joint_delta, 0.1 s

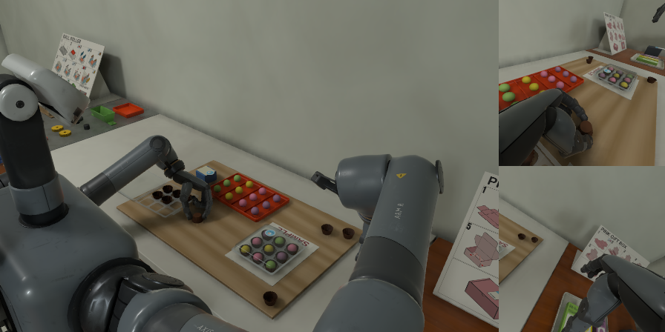R joints 55 118 -42 117 -81 61 -146, 481 -326 242, -1 0 -100, 99 -13 -1, 96, tips 17 -13 122, 29 106 123, 6 107 125, -18 107 121. L joints 10 40 4 107 85 -90 6, 495 246 25, -41 -50 -76, -85 51 12, 13, tips 17 -25 123, 25 -66 125, 6 -44 74, -13 -41 65. Torso joints 536. Camera -87 -590 750, 60 63 -49, 72 -69 -1

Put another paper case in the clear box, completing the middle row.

R500501500500501499500500 L501507500517492500509487t500496499i500503499m500500498r500500499
